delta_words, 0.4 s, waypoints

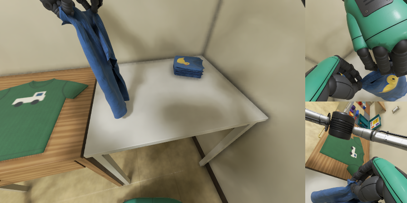R -156 38 261, 7 99 12, -100 6 8, 0, tips 15 43 123, 21 56 126, 4 54 125, -13 50 122, -27 52 109. L -154 51 363, 9 99 -6, -100 9 -2, 0, tips 17 -43 123, 21 -58 126, 4 -53 124, -13 -49 122, -27 -51 110. Base. Head 0 34. Camera 406, 0 74 68, 100 0 0

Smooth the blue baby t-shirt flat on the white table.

R right 48 up 1t501505498i499494498m500499499r500501500l500501500 L right 47 away 1 tipright 1t501482492i499515494m500504498r500499500l500500500 B500500500
